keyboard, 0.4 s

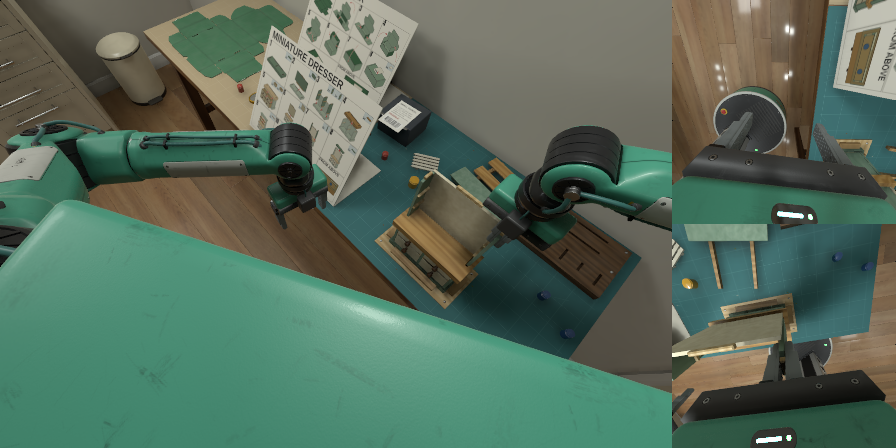R 291 503 236, 0 100 1, 66 1 -75, 5. L -76 610 349, 0 100 0, 85 0 53, 90. Base. Camera 752, 0 89 47, 100 0 0

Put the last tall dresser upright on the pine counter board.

R> f1 x5
